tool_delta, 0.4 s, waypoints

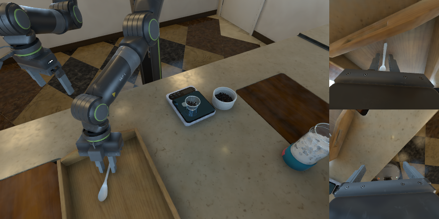R -370 366 412, 0 100 0, -94 0 35, 110. L -189 503 190, -1 94 -33, 100 1 -1, 26. Camera 528, -2 77 64, 100 3 0

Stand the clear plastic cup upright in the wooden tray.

R500500500500500500500 L498500491500500499500
